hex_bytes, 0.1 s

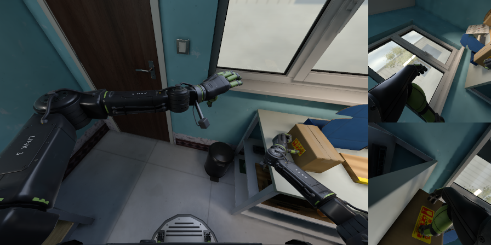R 584 567 380, 98 20 3, -4 5 100, 69, tips 15 4 124, 24 88 125, 6 86 125, -10 41 65, -22 40 59. L 161 276 424, 49 64 59, -72 68 -13, 96, tips 15 23 117, 21 -117 118, 4 -117 119, -13 -118 115, -28 -115 95. Base. Head 0 46. Camera 631, 0 72 70, 100 0 0

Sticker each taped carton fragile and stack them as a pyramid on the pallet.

7FA81E80C7FE83080D4D78018168038008008008008008008007F3804800800800800800800800800800000800800800800800800800800800800800800800800800800800800800800
